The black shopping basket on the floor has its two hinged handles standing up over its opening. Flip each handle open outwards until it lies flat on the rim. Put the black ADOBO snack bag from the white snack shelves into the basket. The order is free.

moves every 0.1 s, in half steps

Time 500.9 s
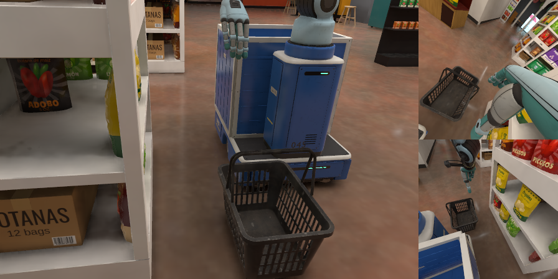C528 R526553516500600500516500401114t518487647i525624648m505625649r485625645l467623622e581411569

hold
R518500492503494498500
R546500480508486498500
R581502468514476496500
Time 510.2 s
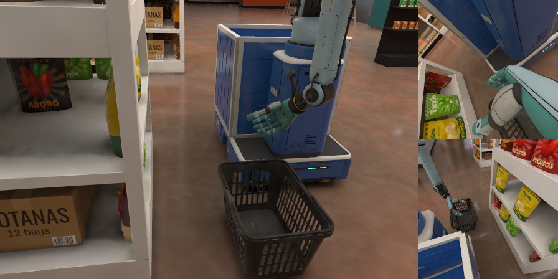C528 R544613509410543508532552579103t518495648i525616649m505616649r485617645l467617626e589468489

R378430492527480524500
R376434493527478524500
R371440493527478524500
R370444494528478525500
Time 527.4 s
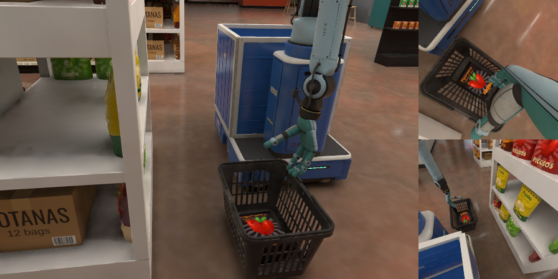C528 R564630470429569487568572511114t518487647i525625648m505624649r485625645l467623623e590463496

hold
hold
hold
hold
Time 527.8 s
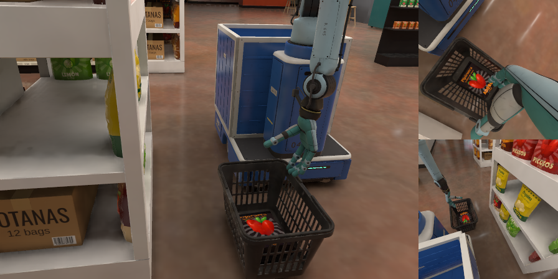C528 R564630470429569487568572511114t518487647i525625648m505624649r485625645l467623623e590463496

hold
hold
hold
hold
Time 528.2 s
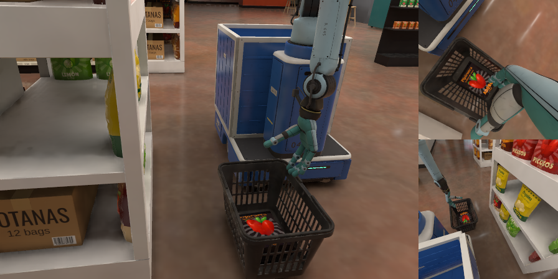C528 R564630470429569487568572511114t518487647i525625648m505624649r485625645l467623623e590463496

done
